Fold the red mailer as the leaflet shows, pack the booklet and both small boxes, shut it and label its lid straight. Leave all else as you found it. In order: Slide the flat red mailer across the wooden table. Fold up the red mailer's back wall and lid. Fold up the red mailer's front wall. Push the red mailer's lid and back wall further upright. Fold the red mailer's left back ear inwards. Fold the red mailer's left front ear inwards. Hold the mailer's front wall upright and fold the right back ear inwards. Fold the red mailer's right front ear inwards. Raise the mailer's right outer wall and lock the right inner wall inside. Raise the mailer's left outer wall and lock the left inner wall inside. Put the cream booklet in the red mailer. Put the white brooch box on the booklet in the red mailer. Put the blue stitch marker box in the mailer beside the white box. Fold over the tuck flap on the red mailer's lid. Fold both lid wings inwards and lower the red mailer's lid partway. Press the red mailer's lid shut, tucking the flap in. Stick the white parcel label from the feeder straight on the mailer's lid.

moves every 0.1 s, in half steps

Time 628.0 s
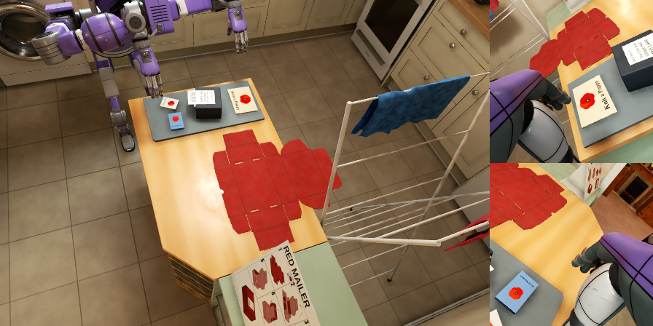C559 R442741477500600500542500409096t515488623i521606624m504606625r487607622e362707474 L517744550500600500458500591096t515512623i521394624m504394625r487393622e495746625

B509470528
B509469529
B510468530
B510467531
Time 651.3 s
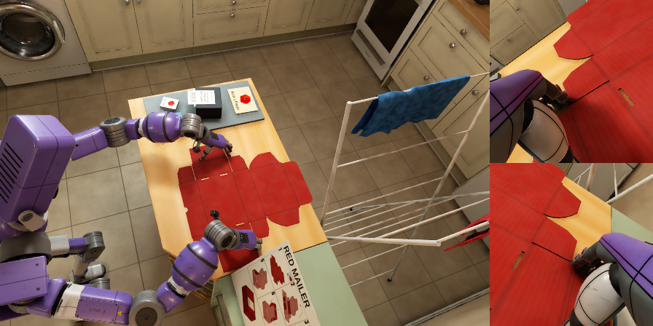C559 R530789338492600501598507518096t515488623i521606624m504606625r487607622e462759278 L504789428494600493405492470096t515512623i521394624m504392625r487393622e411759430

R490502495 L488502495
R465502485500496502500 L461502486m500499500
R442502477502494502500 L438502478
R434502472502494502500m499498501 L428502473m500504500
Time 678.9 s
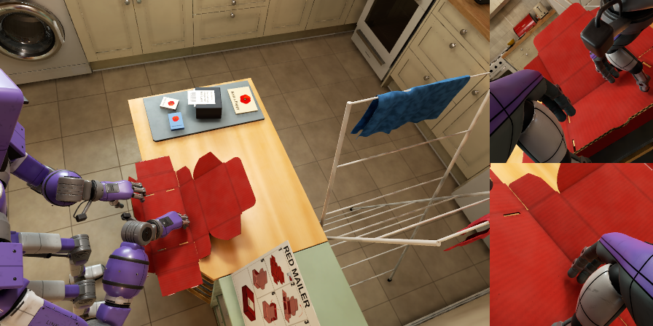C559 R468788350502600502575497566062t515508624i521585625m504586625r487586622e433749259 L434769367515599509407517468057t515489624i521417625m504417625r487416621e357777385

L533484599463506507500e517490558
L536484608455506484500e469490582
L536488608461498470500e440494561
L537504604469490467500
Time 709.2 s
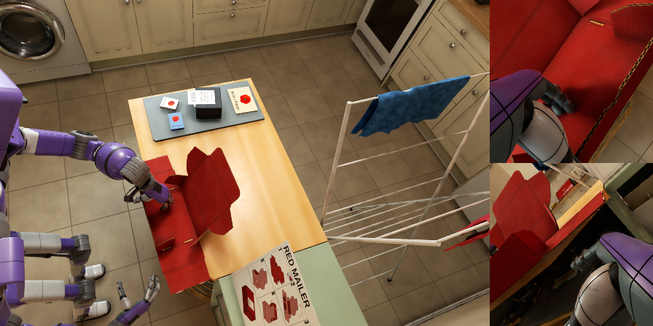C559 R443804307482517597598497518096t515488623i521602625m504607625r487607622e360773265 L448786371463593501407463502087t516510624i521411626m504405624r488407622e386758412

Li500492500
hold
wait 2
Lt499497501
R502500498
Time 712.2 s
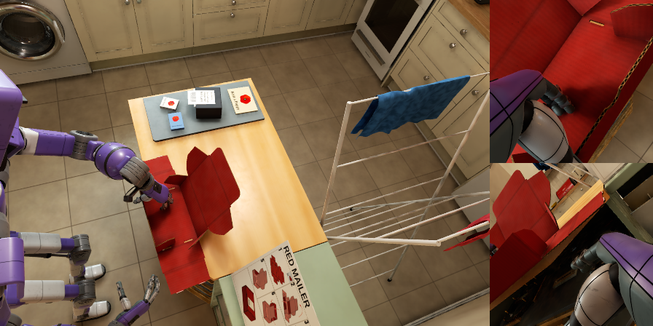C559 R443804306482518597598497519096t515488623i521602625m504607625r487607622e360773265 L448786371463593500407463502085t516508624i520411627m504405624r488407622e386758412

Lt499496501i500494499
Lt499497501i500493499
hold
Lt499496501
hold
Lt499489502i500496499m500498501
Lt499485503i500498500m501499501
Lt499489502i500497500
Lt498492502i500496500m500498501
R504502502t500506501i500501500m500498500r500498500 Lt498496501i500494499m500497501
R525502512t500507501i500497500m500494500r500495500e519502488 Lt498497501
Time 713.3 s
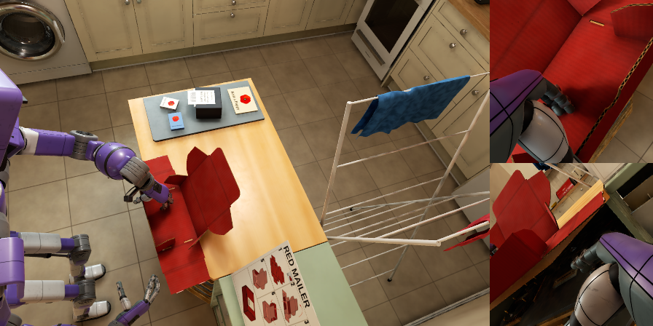C559 R443804307482518597598497519096t515489623i521602625m504607625r487606622e360773265 L448786371463593501407463502085t516508624i521411626m504405624r488407622e386758412

R554502523t500506501e547504474 Lt499496501i500493499
R572502529i500497500m500494501r500496500e565504474 Lt499497501
R570502528r500497500e563506490 Lm500496501
R549476518500500500500m500498500
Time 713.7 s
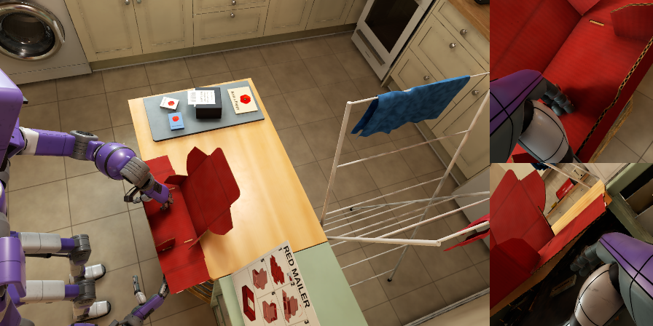C559 R455804312482517597598497519089t515495624i521599625m504599626r488601622e372774261 L448786371463593501407463502088t516511623i521411626m504405624r488407622e386758412

R522444506
R502432502487502483500 Lt499489503i500496500m500498502
R493436507475502462500 Lt499485503i500498500m500499501
R495450512465496447500
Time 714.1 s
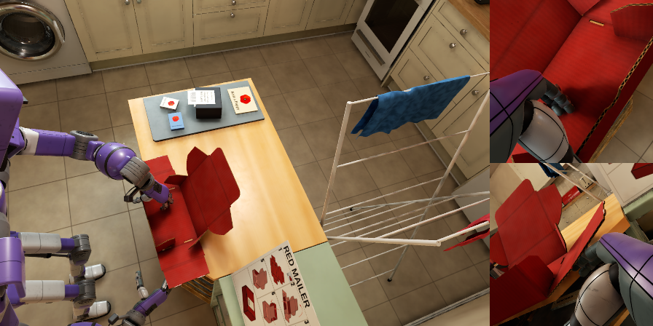C559 R457793313484525596598489519089t515495624i520599625m504599625r488600622e369772258 L448786371463593501407463502088t516511623i521411626m504405624r488407622e386758412

R501464514460490436500i501499500 Lt499487503i500497500
R509472509460478434500i502499500 Lt498493502i500496500m500498502
R514470505460466436500 Lt498495501i500495500
R518464506459458438500i503501500 Lt498495501i500494499m501497501
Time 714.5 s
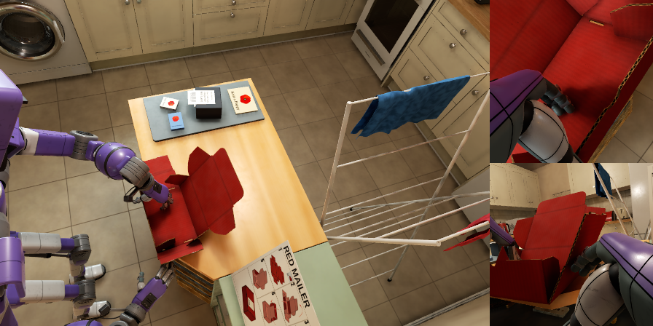C559 R459786314494561579577452543088t515495624i520597626m504599625r488600622e373771254 L448786371463593501407463502087t516510624i520411626m503405624r488407622e386758412

R521458510463456438500
R521454514467458443500
R518454520470460451500i502503499 Lt499495501
R513468515481474468500 Lt499496501i500493500
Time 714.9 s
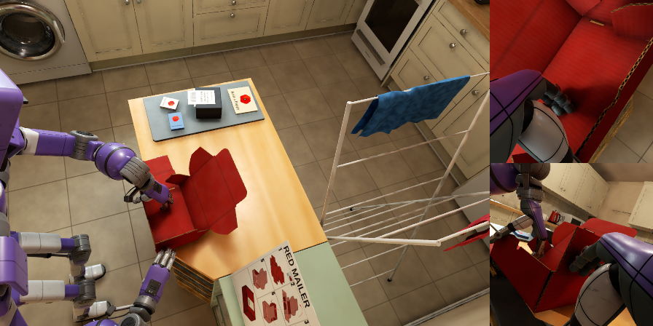C559 R463777316502580560535443575088t515495624i521596626m504599625r488600622e388768247 L448786371463593501407463502085t516509624i521411626m504405624r488407622e386758412

hold
Ri501503500 Lt499497501
R502502500i500503500 Li500492499m500496501
R504500502500498500500t500503500i500498500m500498500r500499500
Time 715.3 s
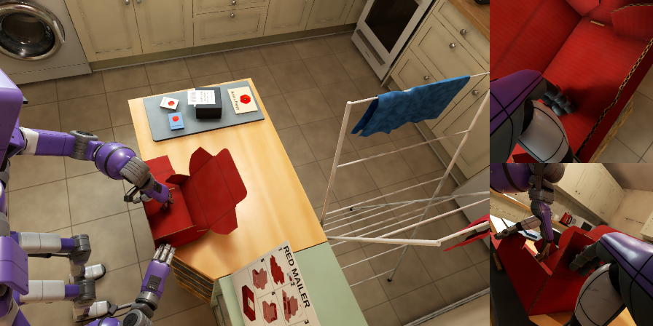C559 R463775317504582558529444578089t515495624i522598625m504599625r488600622e390767247 L448786371463593500407463502086t517510624i521412627m504405624r488407622e386758412

R507486517494488495500t500509500i499491500m500492500r500493500 Li500491499m500496501r500499500
R509466533487474489500t500513500i499489500m500488500r500489500 Lt499496501i500490499m500495501r500496500
R510466541483468484500t500513500i500489500m500488500r500489500 Li500489499r500493500
R508478543483468486500t500513500i500489500m500488500r500489500 Li500488499m500494501
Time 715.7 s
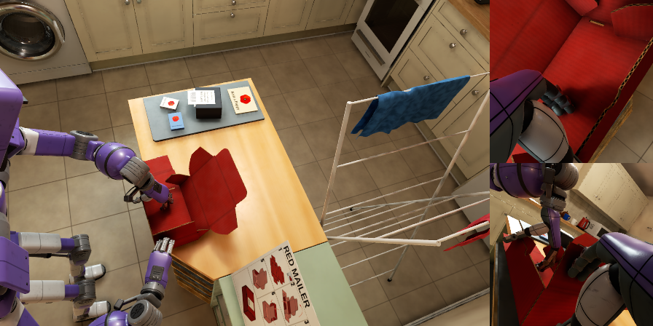C559 R464770322502586552512449585064t515507624i521584626m504588625r488590622e401764247 L448786371463593501407463502086t516510624i521412627m504405624r487403622e386758412

R506492545485470489500t500513500i500489500m500488500r500488500 Lt498496501i501486498m500493501
R504502547487472489500t500511500i501488500m500488500r500488500 Lt498495501i501483497m501492501
R505512539485472489500t500510500i501496500m500488500r500488500 Li501481496m501491501
R505520529481474486500t500509500i501497500m500489500r500488500 Lt498495501i501479495m501491501
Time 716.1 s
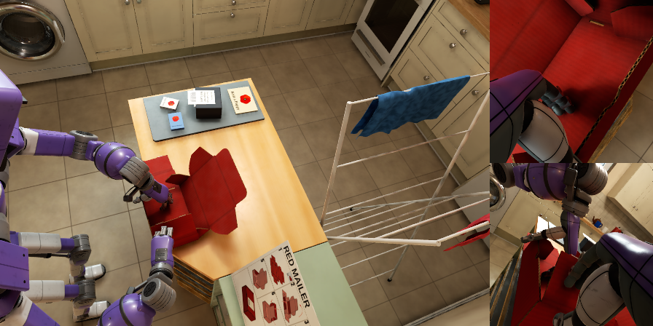C559 R465769330499591542488458590035t515520624i521568625m504573625r488576622e414761252 L448786371463593501407463502085t516507624i521411628m504404625r487400622e386758412

R508524519479476484500t500508500i500498500m500495500r500495500 Li501478494m501490500
R511524513479478484500t500503500i500498501m500496500r500494500 Lt497497500i501477493m501490500
R509520507487486489500i500501501m499500500r500497500 L492514499i501476493m501489500
R508514503494494495500t500505498i499497499m500497499 L484502497i501476492m501489500
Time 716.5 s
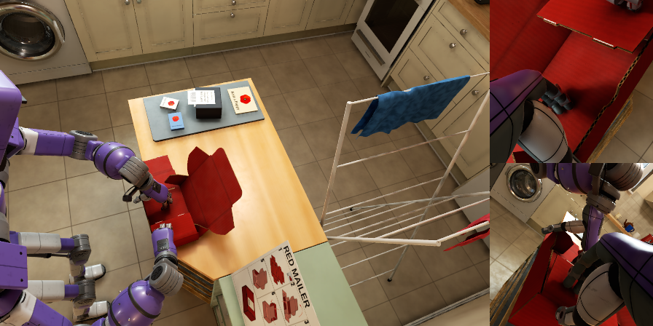C559 R466772333504595531470471591025t515526624i522567625m504567625r488567622e421758255 L447785371463593501407463502088t514504625i521400625m504401625r487400622e386758413

Rt501515496i499492498m500494499 L487476493500496502500t500501500i500482493m501490500
Rt502523492i499486496m500492497 L495444490499492490500t501503500i500504501e515476517
Rt502520493i499486496m500493498 L512420495498488480500i499513505m500503500e526452541
Rt499489503i500500501m500504501 L530412503494486475500i499515506m499507500e532438549
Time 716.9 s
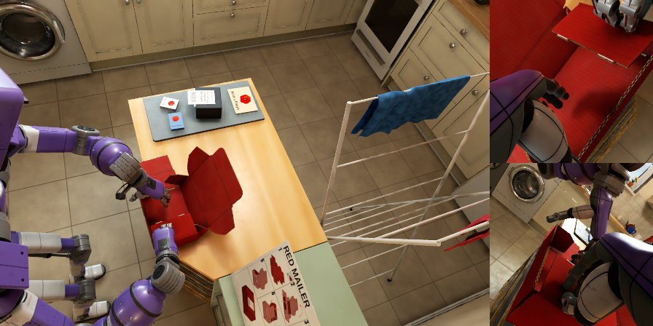C559 R466772333503595531469471591000t517546618i521562623m504560623r488566622e422758255 L447774370470596499405470496096t514506625i521390622m505392625r487400622e389753417

Ri500505502 L549418514486486479500m499507500e525448536
Ri500507503 L566424526475488484500m499504500e516464522
Rt499492502i500504502 L577426535469490485500m500502500
L577428537469490485500
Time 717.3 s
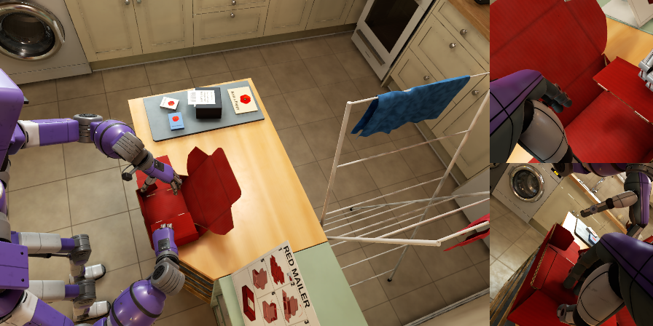C559 R466772333503595531469472591022t515529624i521567625m504566625r488566622e422758255 L460757374485597481402483491092t515507625i521399625m504399625r487400622e393744422

L577426537469490483500
L577430535471490483500
L577430535471490483500
Ri500499500 L577430533471488483500
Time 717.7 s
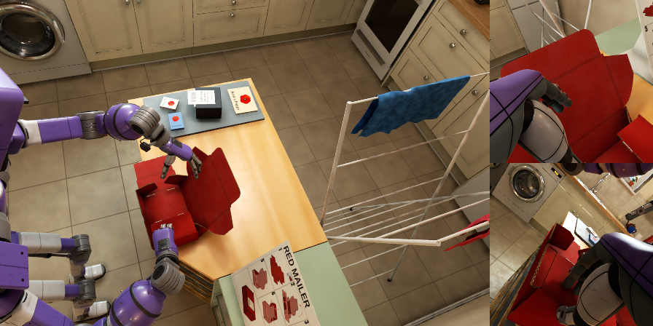C559 R466772333503595531469472591024t515527624i521568626m504566625r488566622e422758255 L478741381498591459401492487092t515507625i521400625m504400625r487400622e398739422

L575432533471488483500
L579432535469490483500
L585460538471490483500
Ri499498499 L595492541473490484500
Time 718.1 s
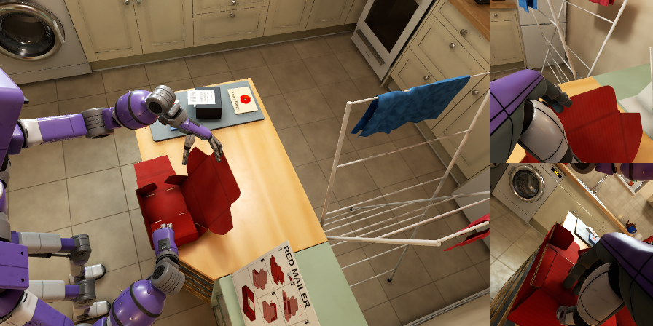C559 R466772333504595531469472591024t515527624i521567626m504566625r488566622e422758255 L495727388512580441402500480092t515507625i521400625m504400625r487400622e405733419

L579510533477490488500
L550510521487492493500
Ri500498500 L525506510494496495500
Ri500497500
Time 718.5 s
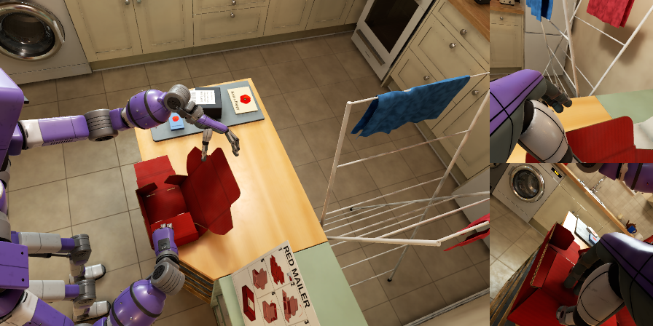C559 R466772333503595531469472591024t515527624i521567625m504566625r488566622e422758255 L507728392519571432403503476092t515507625i521400626m504400625r487400622e408730415

hold
hold
Ri500497500
hold
Ri500497500 L500504500
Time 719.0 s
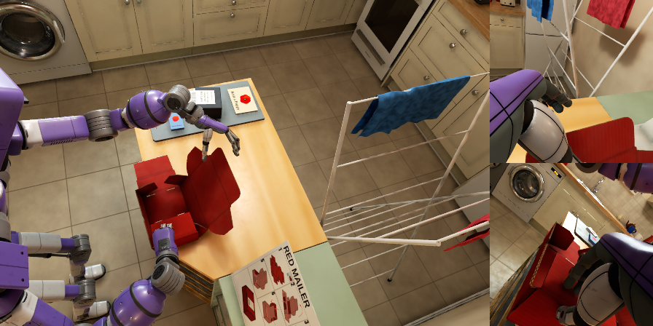C559 R466772333504595531469472591023t515527624i521567626m504566625r488566622e422758255 L507728392520571432403503475092t515507625i521400626m504400625r487400622e408730415

L490514495
L479526488
Ri500496499 L485540491
L496546498
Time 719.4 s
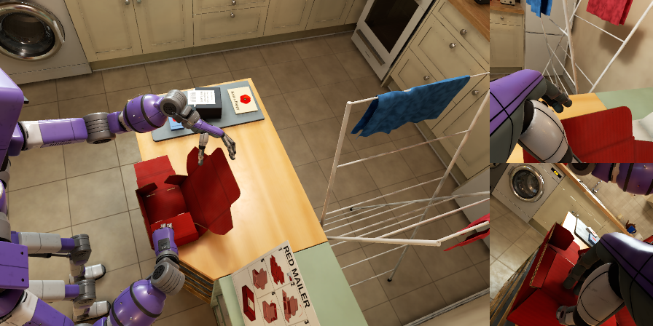C559 R466772333504595531469472591023t515527624i521566626m504566625r488566622e422758255 L504733391520571433403504475092t515507625i521400626m504400625r487400622e405736416

L481518492498500504500
L450480479497500508500
L430460472497500510500
L426460469495500512500
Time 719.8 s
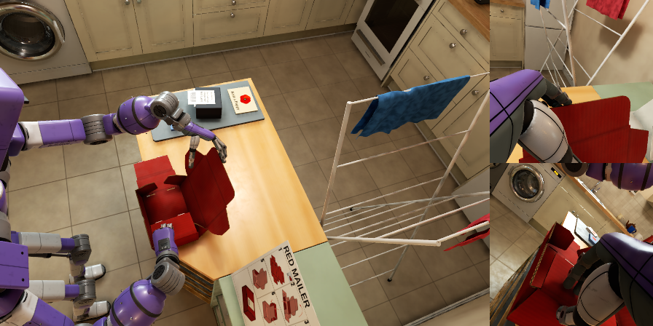C559 R466772333504595531469472591023t515527624i521566625m504566625r488566622e422758255 L495731387517571431403499475092t515506625i521399625m504400625r487400622e401740418

L426464469495502514500i500501500e480504522
L423468467495502514500e480502520
L419476467495502514500
L419480467495502514500
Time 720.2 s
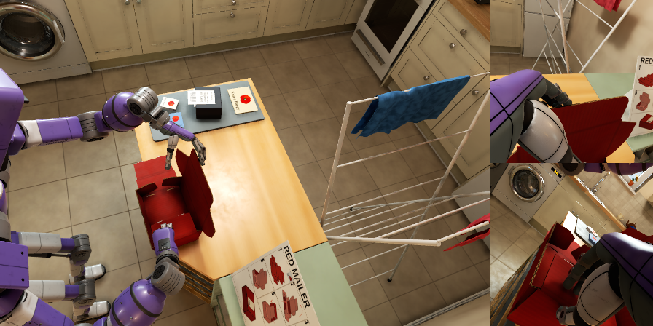C559 R466772333504595531469472591023t515527624i521565625m504566625r488566622e422758255 L478724380511569429404490475092t515507625i521400625m504400625r487400622e396741422

L434488472495502512500
R500512498 L452492480495502508500
R500522498491500493500 L475498490497502506500
R500534500483498486500 L490500495
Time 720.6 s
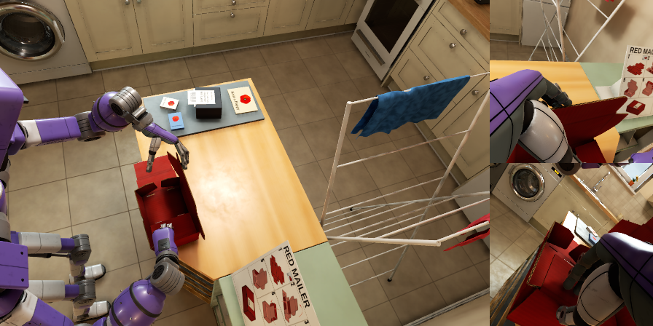C559 R466772333505595529468474591023t515527624i521565625m504566625r488566622e422757255 L467723375507568427404483475092t515507625i521400625m504399625r487399622e394743423

R500548500481498484500i500498500
R500560500481500486500
R500570498481504488500
R506502501500500502500t500499500i501500502m500502500r500502500 Lm500501500r500500499
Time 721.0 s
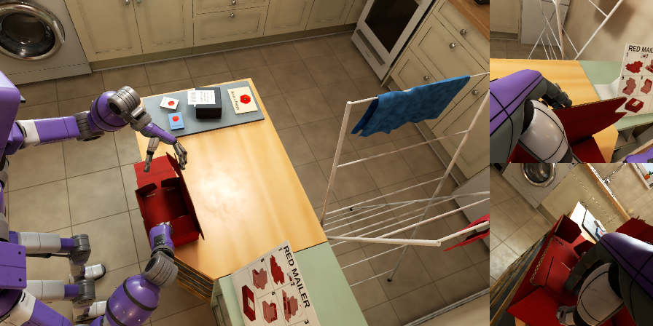C559 R466773334515596523466483592022t515527624i520563622m504566625r488566622e422757255 L466722375506568427404483476092t515507625i521400625m504399625r487399622e393743423

R508502497i502503504
Ri502503502
Ri501504502
Ri500505501 Lr500500501
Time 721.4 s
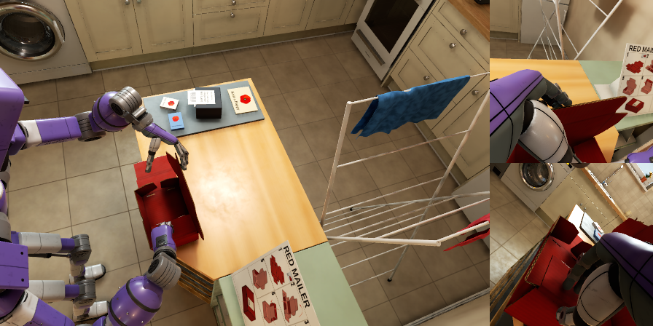C559 R467772334512596525465480592024t515526624i521564625m504568625r488568622e423757255 L467722375506568427404483476092t515507625i521400625m504400625r487399621e394743423

hold
R500508498i500507501
R500502496
R503498492i500507501
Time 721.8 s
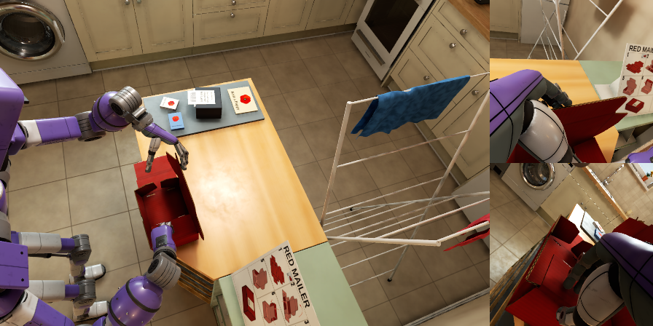C559 R467772333512596525465481592025t515527624i521567626m504568625r488568622e423757254 L467722375506568427404483476092t515507625i521400625m504400625r487399622e394743423

R505494486
R507492487
R505494492i500501500
Ri500499500
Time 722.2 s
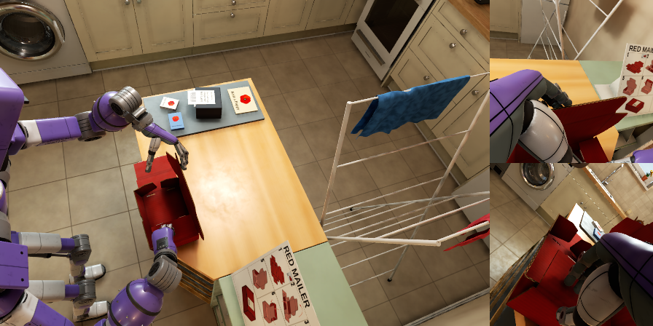C559 R468770331512596524466481592027t515527624i521571626m504568625r488568622e423755253 L467722375506568427404483476092t515507625i521400625m504400625r487399622e394743423

hold
R498502500i500498500
hold
R500500498i500498500
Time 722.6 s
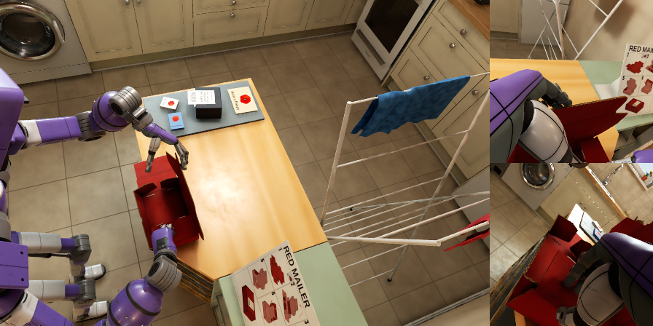C559 R468770331512596525466481592027t515526624i521569626m504568625r488568622e423755253 L467722375506568427404483476092t515507625i521400625m504400625r487399622e394743423

R502494496
R502490498
R498496504
R495506510
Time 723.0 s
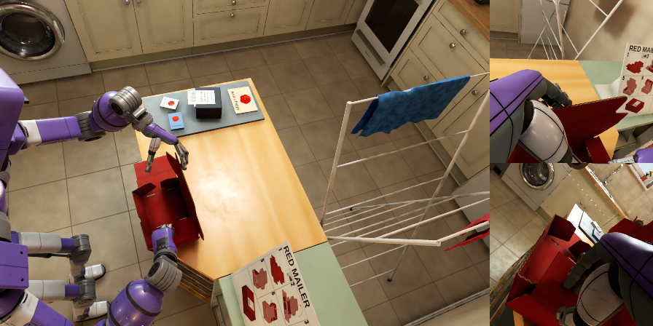C559 R468769331512596524466481592026t515526624i521567626m504568625r488568622e424755253 L467722375506568427404483476092t515507625i521400625m504400625r487399622e394743423

R495518514
R495526514500500502500i501500499
R497534508499500506500
R500540502497500508500
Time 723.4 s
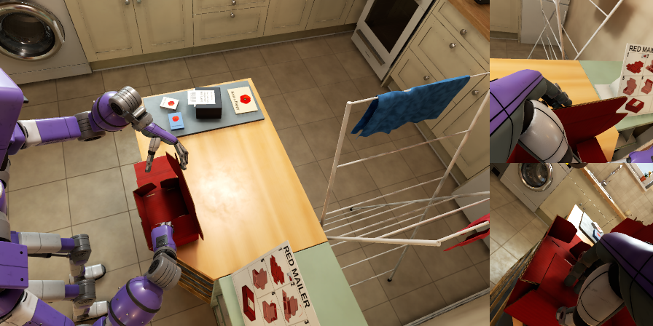C559 R467772333511596526466479592028t515526624i521571626m504568625r488568622e423757255 L467722375506568427404483476092t515507625i521400625m504400625r487399622e394743423

R500538498494500503500
R500540496488500497500i500494500
R500540498i500493500
R500540498490500497500i501492500
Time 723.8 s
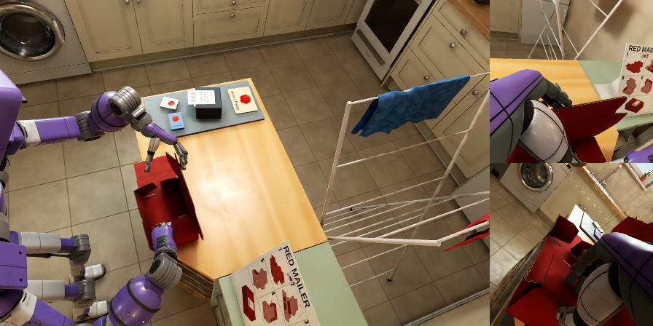C559 R467773334510596525466479592028t515526624i520572624m504568625r488568622e423757255 L466722375506568427404483476092t515507625i521400625m504400625r487399622e394743423

R502540496i501491500
Ri501491501
R502540496i501490501
Ri501489500
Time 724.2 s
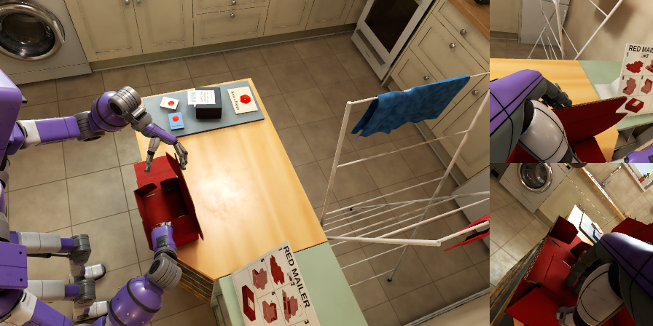C559 R467772334511596526466479592028t515526624i521571626m504568625r488568622e423757255 L466722375506568427404483476092t515507625i521400625m504400625r487399622e394743423

Ri501489499
Rt500498500i501490499m500502500r500502500
R503528492492500495500t500492500i501496500m500507500r500507500 L504502500
R505508484497500492500t500487500i502504500m500513500r500511500 L502502500
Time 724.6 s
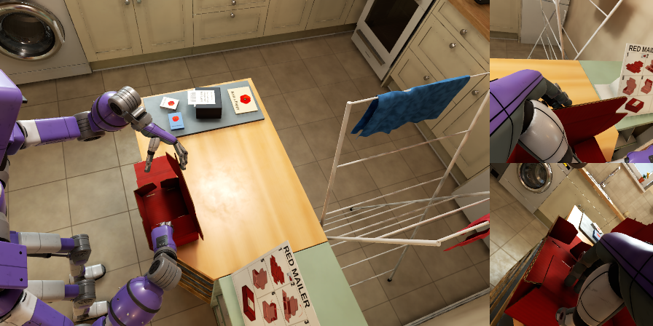C559 R467772333511596527466479592031t515524624i521571626m504570625r488570622e422757254 L466722375506568427404483476092t515507625i521400625m504400625r487399622e394743423

R504502480499510488500t500483500i502511500m500516500r500513500
R498502480499522488500i502511499m500513500r500513500 L498498498
R490502479497538492500i501510499m500507500 L496498498
R484504482498552496500i500508499e438516472 L496500498
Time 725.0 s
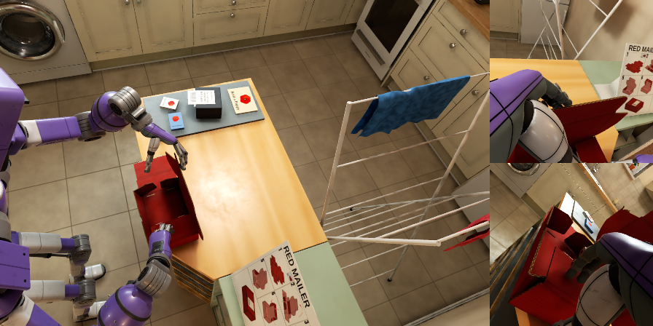C559 R467772329521595524480480596062t515508624i523584626m504586625r488586622e416758248 L466722375506568427404483476092t515507625i521400625m504400625r487399622e394743423

R477506490500562498500e429526486
R474506498502566498500i499503500e427536504
R471504505502568498500e427546528
R473502510500568498500e433550554
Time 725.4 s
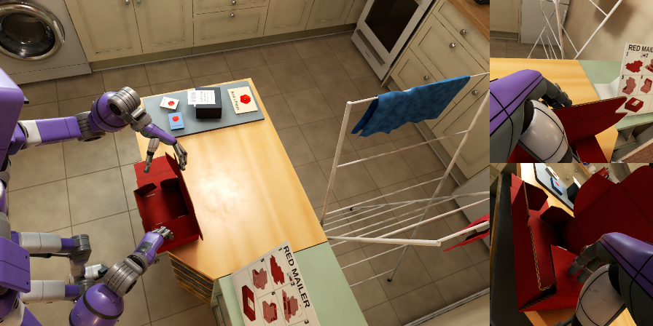C559 R462773328531594512526479594065t515507624i522590625m504586625r488587622e400765249 L466722375506568427404483476092t515507625i521400625m504400625r487399622e393743423

R477500512500566502500i500499500e443548573
R481500512502562504500e454542582
R485500515496558504500i500498500e469536594
R484500517486558503500
